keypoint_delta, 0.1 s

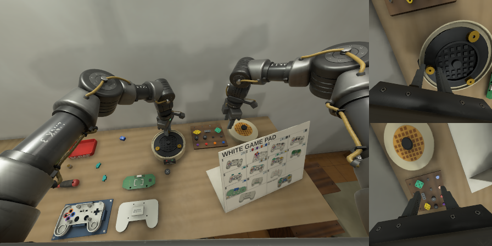R 214 544 471, 0 100 0, 7 0 -100, 50. L -106 623 478, -1 100 -1, -30 -2 -95, 28. Base. Camera 699, -1 76 65, 100 2 0

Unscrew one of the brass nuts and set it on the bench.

R500500500500500501500500501 L497500499480501516523500487 B500500500
